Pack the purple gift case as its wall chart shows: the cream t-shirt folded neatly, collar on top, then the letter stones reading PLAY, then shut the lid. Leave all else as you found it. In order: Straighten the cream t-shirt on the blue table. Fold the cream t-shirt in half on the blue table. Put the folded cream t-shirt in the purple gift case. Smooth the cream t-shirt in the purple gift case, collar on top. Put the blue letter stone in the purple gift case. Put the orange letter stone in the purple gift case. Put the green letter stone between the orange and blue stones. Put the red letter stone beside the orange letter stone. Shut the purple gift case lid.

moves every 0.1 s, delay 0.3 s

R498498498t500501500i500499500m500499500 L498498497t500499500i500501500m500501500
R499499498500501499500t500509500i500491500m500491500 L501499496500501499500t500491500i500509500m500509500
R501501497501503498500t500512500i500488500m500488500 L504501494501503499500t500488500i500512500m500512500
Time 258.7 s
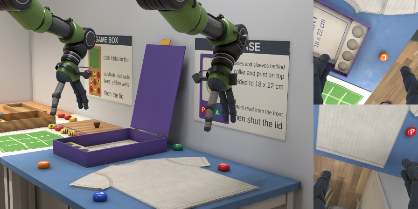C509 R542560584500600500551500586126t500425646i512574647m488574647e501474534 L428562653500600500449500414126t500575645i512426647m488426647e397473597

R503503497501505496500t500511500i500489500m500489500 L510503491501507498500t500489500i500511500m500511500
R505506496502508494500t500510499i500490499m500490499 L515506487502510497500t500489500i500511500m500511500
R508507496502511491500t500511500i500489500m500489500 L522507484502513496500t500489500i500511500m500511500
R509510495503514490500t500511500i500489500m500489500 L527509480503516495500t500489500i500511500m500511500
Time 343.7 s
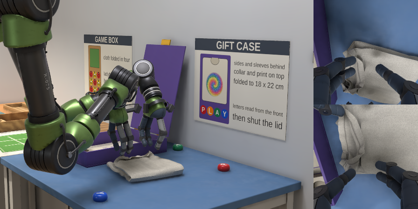C509 R471591633511599509553502415036t500473646i512526646m488526646e435571545 L496591651494600496560500420036t500527645i512474646m488474646e413568641

R507501483503503502500 Lt500497499i500503499m500503499
R509501480504503502500 Lt500488496i500510497m500510497
R511501477504504502500 Lt500498499i500502499m500502499
R511501476504504502500 L498499498500501500500t500489497i500509498m500509498
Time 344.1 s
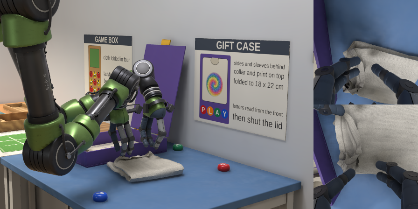C509 R472591631510599509552503415038t500472646i512527647m488527646e434572544 L496591651494600496560500420018t500518645i512483647m488483647e413568641

R512501475503504503500 L496499497t500484493i500513495m500513495
R511501475503504503500 L494499495501502499500t500502501i500499501m500499501
R512501475504504502500 L492500493501502499500t500497500i500503500m500503500
R511502475504504502500 L490500491502503499500t500511506i500492504m500492504
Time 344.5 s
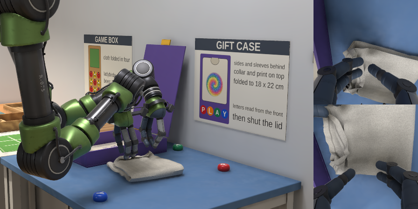C509 R475591625509599513549507413038t500472646i512527647m488527646e432572539 L496591651494600496560500420008t500513643i512487645m488487645e413568641

R512501475504504502500 L488501489502503499500
R511501476504504503500 L487501489502504499500t500507503
R511501476504504503500 L487502489502504499500
R511501477503503502500 L488502490502504499500
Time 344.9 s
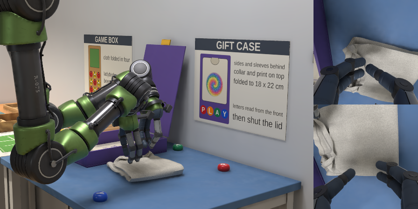C509 R479592617506598517544513411038t500472646i512527647m488527646e430573534 L493591649495600497558500419003t500510644i512490645m488490645e411569640

R510501479503503502500 L489503491502504500500
R508501483502503501500 L490503492502504499500
R506501487502502501500 L491503493502504499500
R503501492 L492504494
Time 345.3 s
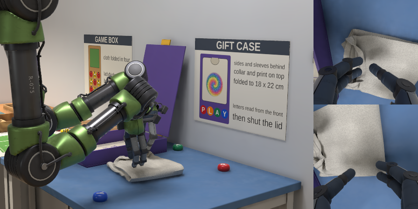C509 R483593609504598521540518410038t500472646i512527647m488527646e427573530 L490592645496600499555502416012t500515646i512486647m488486647e407570638

L494504495
R500500498 L494506496501501500500
L495508496501502500500
L495509497
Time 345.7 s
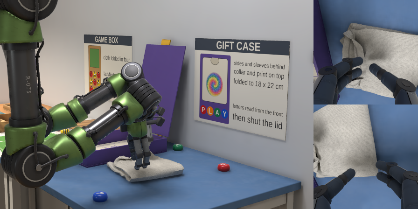C509 R485593605503597523538520410038t500472646i512527647m488527646e425573529 L487593643497600502551503414012t500515646i512486647m488486647e403571637

L495510497500502499500
L496511497
L496512497500501499500
L497511498
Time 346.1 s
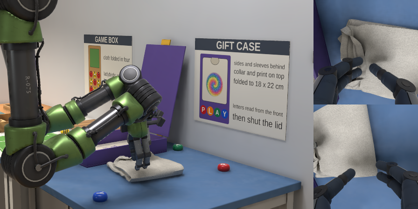C509 R485593605503597523538520410038t500472646i512527647m488527646e425573529 L486595642497600503550504413012t500515646i512486647m488486647e401572636

L498510498
L498508499
L499506499500501500500
hold
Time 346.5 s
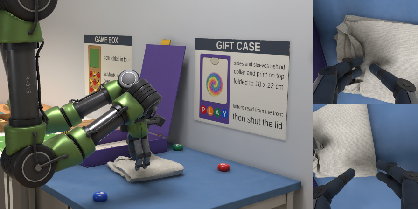C509 R485593605503597523538520410038t500472646i512527647m488527646e425573529 L485599642498600502549503413012t500515646i512486647m488486647e399572635

L499501500
L499500500
hold
hold
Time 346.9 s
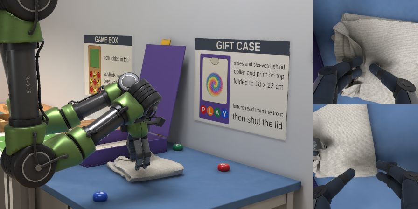C509 R485593605503597523538520410038t500472646i512527647m488527646e425573529 L485602641498600502548503412012t500515646i512486647m488486647e398572635

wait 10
L499500500
L499501500
L499502500
L499502499
L499502499
hold
hold
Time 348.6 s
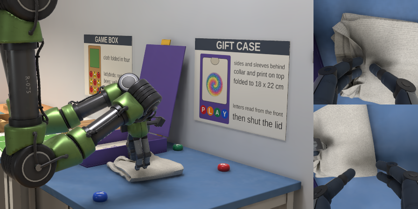C509 R485593605503597523538520410038t500472646i512527647m488527646e425573529 L484602642498600502548503413012t500515646i512486647m488486647e398572635

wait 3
L499500502500500499500t500502500i500497500m500497500
L498500504t500512500i500489500m500487500
L497500505499500499500t500523499i500481500m500476499
L496500504t500528498i500480500m500471498
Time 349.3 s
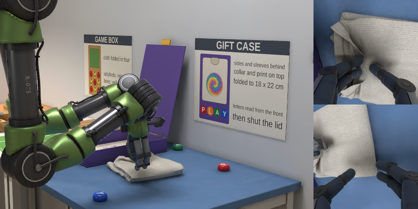C509 R485593605503597523538520410038t500472646i512527647m488527646e425573529 L484602641498600502548503413012t500515646i512486647m488486647e397572635

L497500504498500499500t500524498m500484500
L497499504t500517498m500496501
L497499504499500499500m500503501
L497499503499500499500t500494500i500506499
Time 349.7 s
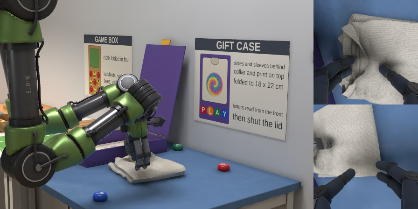C509 R485593605503597523538520410038t500472646i512527647m488527646e425573529 L484603643499600502548502412054t500538645i512469647m488463646e397572635

L497500503t500479500i500514498m500510499
L497500503499500499500t500468496i500521495m500517496
L497500504t500496502i500495501m500499500
L497500504499500499500t500497501i500504501m500506500
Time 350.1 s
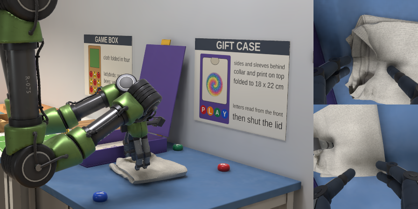C509 R485593605503597523538520410038t500472646i512527647m488527646e425573529 L483603644500600500548500412064t500546644i512467646m488463647e396572635

L497500504t500495500i500507500m500509500
L497500504499500499500t500491499i500512499m500511499
L498500503499500500500t500495499i500507499m500506499
L498500502499500500500i500503500m500502500
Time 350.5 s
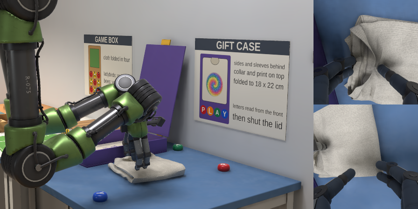C509 R485593605503597523538520410038t500472646i512527647m488527646e425573529 L482603645501600499548499412041t500530645i512474646m488471646e395573635

Lt500501501i500501501m500501501
Lt500501501i500500501m500500501
Lt500501501i500499501
Lt500501501
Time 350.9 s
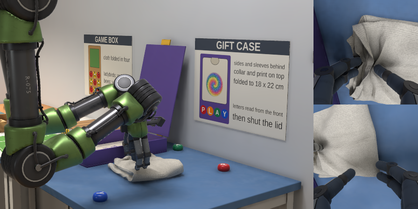C509 R485593605503597523538520410038t500472646i512527647m488527646e425573529 L482603646501600498548498413025t500524643i512484645m488480645e395573635

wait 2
L500499499501500500500i500499500m500499500
L500499498503500502500i500497500
L502499496505500503500t500499501i500495501m500497501
L502498494507500505500i500494501
L503497493509500506500t500499500i500496500
L502496494509500506500
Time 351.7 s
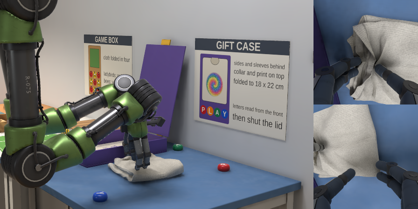C509 R485593605503597523538520410038t500472646i512527647m488527646e425573529 L482603646501600499548498412027t500525645i512483646m488479646e395573635

L502494494508500505500
L501492496507500504500
L501489497506500504500
L501487497505500504500
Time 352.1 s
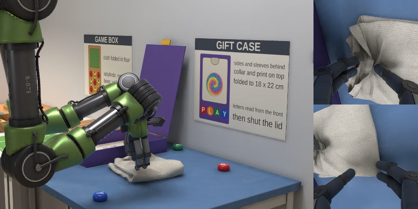C509 R485593605503597523538520410038t500472646i512527647m488527646e425573529 L483602645495600507548509413029t500524645i512478647m488477647e398572635

L500487498504500503500
L500489499503500502500
hold
L499496499
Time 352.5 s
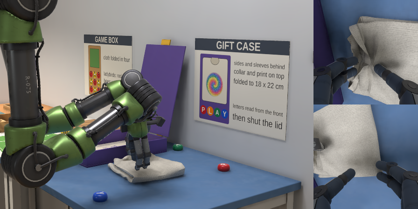C509 R485593605503597523538520410038t500472646i512527647m488527646e425573529 L483600644491599514548516414030t500524645i512477646m488477647e401572635

hold
hold
hold
hold
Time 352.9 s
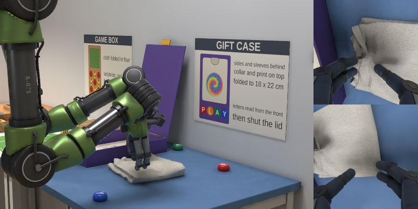C509 R485593605503597523538520410038t500472646i512527647m488527646e425573529 L483597644488598517547520414030t500524645i512477646m488477647e403571635

L500497499t500504500i500496500m500496500
L502494498499500500500
L505489496498501500500
L507485494
L510485492497501500500
L513486490497501500500
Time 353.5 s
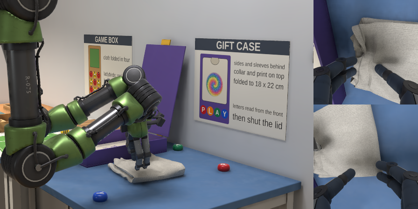C509 R485593605503597523538520410038t500472646i512527647m488527646e425573529 L483596643488598517547520414034t500526645i512475646m488475647e403571635

L516491488497502501500
L519494486
L521497485499502501500
L523498485499502501500
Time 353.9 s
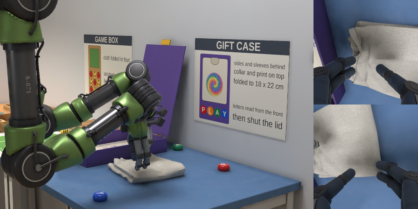C509 R485593605503597523538520410038t500472646i512527647m488527646e425573529 L486592642488598514546518413037t500528645i512474646m488473647e408570636

L524499484499502501500
L525499483499502502500
L525500482
L525500482500502502500
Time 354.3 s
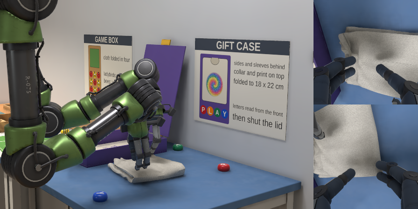C509 R485593605503597523538520410038t500472646i512527647m488527646e425573529 L493591637487598512544517412037t500528645i512473646m488473647e415568635

L523500481500502501500
L522499480
L520501479500502500500
L519503479500502500500
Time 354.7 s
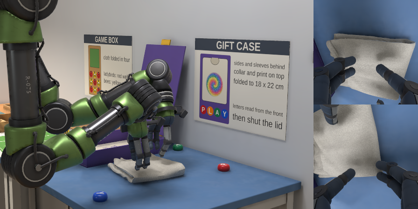C509 R485593605503597523538520410038t500472646i512527647m488527646e425573529 L501591631485598512542517411037t500528645i512473646m488473647e422565634

L517504480500502500500
L514505483500502500500
L510504486
L507504490
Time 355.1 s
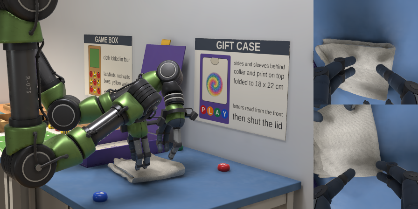C509 R485593605503597523538520410038t500472646i512527647m488527646e425573529 L508591625484598513540518410037t500528645i512473646m488473647e429562632

R499499500 L504502493500501499500
hold
hold
hold
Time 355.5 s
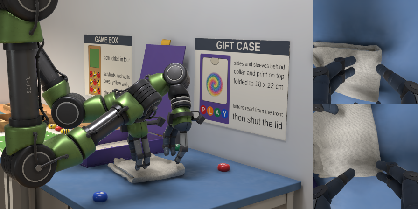C509 R485593605503597523538520410038t500472646i512527647m488527646e425573529 L512593620484598513538518409037t500528645i512473646m488473647e432560631

hold
hold
hold
L498499501
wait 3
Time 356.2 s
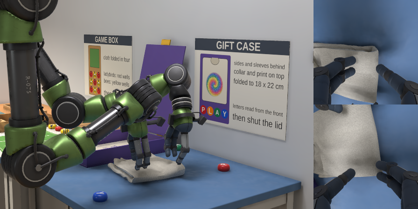C509 R485593605503597523538520410038t500472646i512527647m488527646e425573529 L513593619485598513538518409037t500528645i512473646m488473647e432560630

hold
R499501499 L499501500
R499503499499500500500 L499503499
R500507498 L499507498501500500500
R500509497498500499500 L500509498
R500512496498500499500 L500512497502500500500
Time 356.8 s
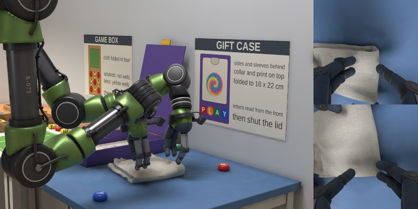C509 R485593605503597523538520410038t500472646i512527647m488527646e425573529 L513593619485598513538518409037t500528645i512473646m488473647e432560630

R500513496497499499500 L500513497
R501515496497499499500 L499515496
R501515496497499499500 L499515496501500500500
R501514496 L499514496502500500500
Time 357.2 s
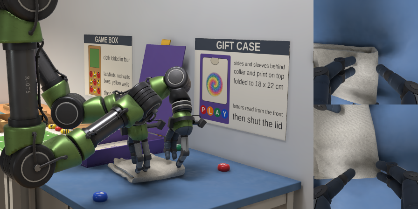C509 R486596604503598522538519409038t500472646i512527647m488527646e424573528 L513596619485598514538519409037t500528645i512473646m488473647e432561630

R500513496498499499500 L500513497
R500510497 L500510497
R499508497498500499500 L500508498
hold
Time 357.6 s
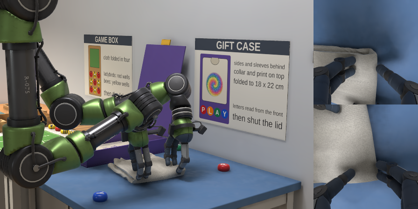C509 R486600603504598519539516409038t500472646i512527647m488527646e424573528 L513600618485598515538520410037t500528645i512473646m488473647e431561629

R499502499499500500500
hold
hold
Lt500501501
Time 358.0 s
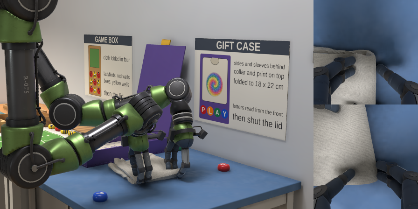C509 R486603602505598517539514409038t500472646i512527647m488527646e423573527 L514603617485597517538521410037t500528645i512473646m488473647e431561629

hold
Rt500501500
Lt500502501i500500501
R499500501
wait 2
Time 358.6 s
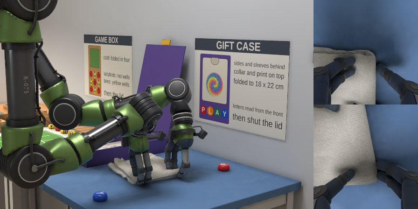C509 R486604602504599517539514409038t500472646i512527647m488527646e423573527 L514603617485597516538521410037t500527646i512473647m488473647e431561629

R499500501
hold
Lt500503500i500500499
hold
R499500501t500505500i500492500m500492500 L498501501501500501500t500495500i500506500m500506500
R498500502i500490500m500490500 L498501502503500501500t500495500i500508500
R498501503t500505500i500495500m500494500 L497501503504500502500i500506500
R498501504501500500500t500505500i500495500m500495500 L497501504505500503500t500495500i500506500m500506500
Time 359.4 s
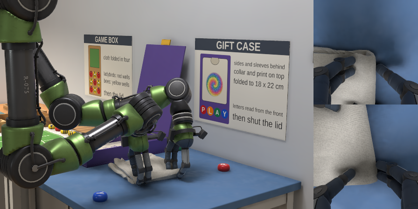C509 R486604602504599517540514409038t500472646i512527647m488527646e423573527 L514603617485597516538521410037t500527645i512473647m488473647e431561629

R498500504502500501500t500505500m500496500 L497501504506500503500t500495500i500505500m500505500
R498500504503500501500t500501500i500499500m500499500 L498501504506500503500t500499500i500501500m500501500
R498500503503500502500t500511496i500491497m500491497 L498500504506500503500t500490497i500509497m500509497
R498501502503500501500t500520491i500484494m500484494 L498500503505500503500t500482492i500515494m500516494
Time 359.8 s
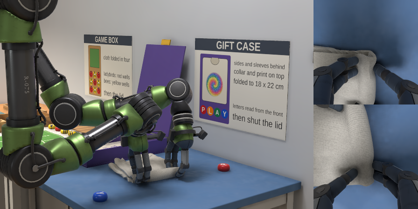C509 R486604603504598517540514409025t500477646i512519647m488520647e424573527 L513604618483596520537525411025t500521645i512479647m488480647e431561628

R498501502502500501500t500520491i500484494m500484494 Lt500481492i500516494m500516494
Rt500512495i500490497m500490497 Lt500489496i500510497m500510497
Rt500506499i500495499m500495499 Lt500496499i500505499m500505499
Rt500503500i500498500m500497500 Lt500499501i500503500m500502500
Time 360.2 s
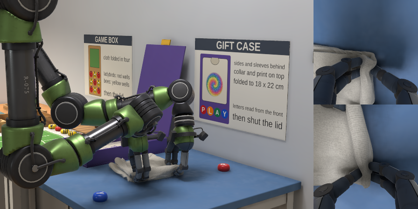C509 R486604604503598520539518410006t500488642i512511644m488512644e423573527 L513604619480594526536532412006t500511642i512487644m488488644e433560627

Rt500501500i500499500m500498500 Lt500501501i500501500m500501500
Rt500500501i500500501m500499500 Lt500501501i500501500m500501500
Rt500499501i500500501 Lt500502501i500500501m500500501
Rt500498501i500501500m500500501 Lt500502501i500499501
Rt500499501 Lt500502501m500499500
Rt500499501i500501500
Rt500499501m500501500
R499500500501500501500t500503499i500497500m500497499 L499500501501500501500t500496499i500503499m500503499
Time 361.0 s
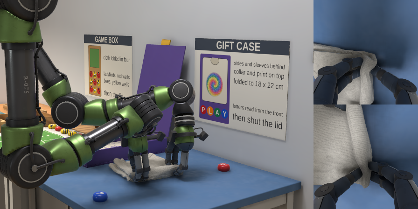C509 R485604604502598521539518410011t500485644i512513645m488513646e423573527 L513604619479594527536533413011t500515644i512487646m488487646e433560627

R500500500503500502500t500509497i500492498m500493497 L499500501503500502500t500491497i500507498m500507498
R500500500505500503500t500514494i500488496m500488495 L499500500505500502500t500486494i500511496m500511496
R500500500506500503500 L499500500505500503500m500510496
R499499499507500503500 L499500500506500503500t500489495m500510496
R499499499507500503500t500512495 L499500500505500503500
R499500500507500503500 L499500500506500503500
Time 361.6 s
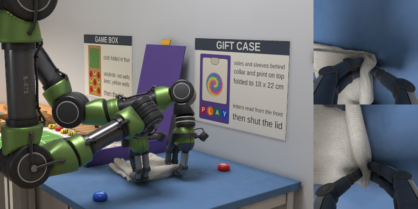C509 R485604604501597523539521410006t500488644i512510645m488511645e423573527 L513604619478593529535536414005t500511643i512489645m488489645e434559627

R500500500507500503500 L499500500505500503500
R499500500507500504500 L499500500505500503500
R499500500506500504500 L499500500505500503500
R499499500505500503500 L500499500505500502500
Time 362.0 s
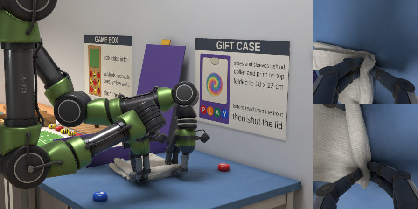C509 R485604604497595531538529412005t500488644i512510645m488511645e422573527 L513604619475590535534542416004t500510643i512489645m488490645e436558625

Ri500491496
hold
R499500500
hold
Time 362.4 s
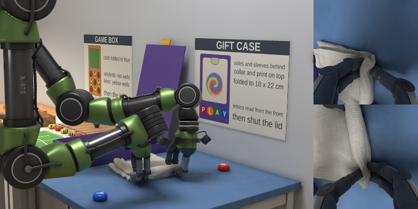C509 R485604604493593537537537415005t500488644i512510645m488511645e421573527 L513604619472587540533548419004t500510643i512489645m488490645e438557624

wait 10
R499496500e500496500 L499496500e500496500
R499490500e500490500 L499491500e500490500
R499483500e500482500 L499483500e500482500
R499475500e501476500 L499475500e500476500
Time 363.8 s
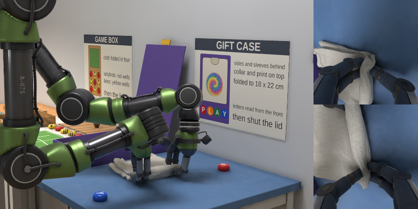C509 R485604604493592538536538415005t500488644i512509645m488511645e421573527 L513604619471586541532549419004t500510643i512489645m488490645e438556623

R499468500e501473501 L499468500e501472500
R499466500e502472501 L499466500e501471500
R499468500e501472501 L499467500e501471500
R499470500e501472501 L499470501e501471500
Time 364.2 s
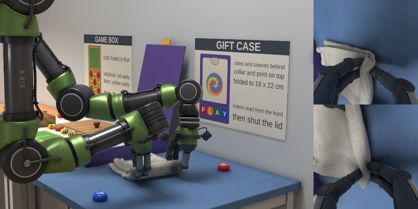C509 R485599604493592538536538415005t500488644i512509645m488511645e421569527 L513599619471586542532549419004t500510643i512489645m488490645e438552623

R499471501e501472500 L499471501e501471500
R499471501e501472500 L499471500e501471500
R499471501e501472500 L499471500e501471500
R499471500e501472500 L499471500e501471500
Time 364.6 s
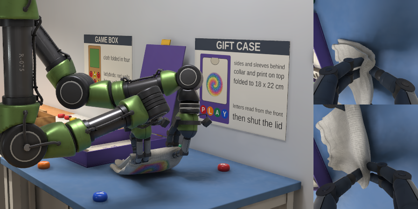C509 R485589604493592538536538415005t500488644i512509645m488511645e421560527 L513589619471586541532549419004t500510643i512489645m488490645e438543623

R499472500e500472500 L499472500e500471500
R499472500e500472500 L499471500e500471500
R499472500e500472500 L499472500e500471500
R499472500e500472500 L498471500e500471500
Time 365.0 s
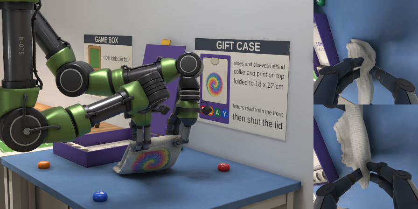C509 R485580604493592538536538415005t500488644i512509645m488511645e421551527 L513580619471586541532549419004t500510643i512489645m488490645e438534623

R499472500e500472500 L498472500e500471500
R499474500e500472500 L499474500e500471500
R498479500e500474500 L499480500e500474501
Re500482500 L499487501e500482501
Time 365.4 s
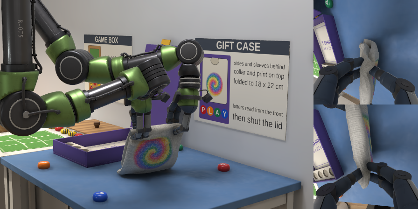C509 R486571604493592538536538415005t500488644i512509645m488511645e421542527 L513571619471586541532549419004t500510643i512489645m488490645e438525623

hold
R499498500
hold
hold
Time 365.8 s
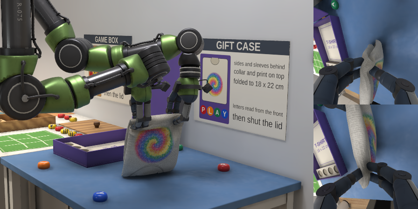C509 R485564604493592538537538415005t500488644i512509645m488511645e421533527 L513564619471586541532549419004t500510643i512489645m488490645e438517623

hold
hold
hold
hold
